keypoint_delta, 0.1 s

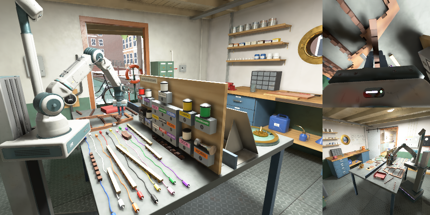R -346 400 1330, -1 100 -1, 100 1 -2, 15. Base. Camera 1348, -1 25 97, 100 2 0

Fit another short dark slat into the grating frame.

R479500564516501496484500507 B500500500
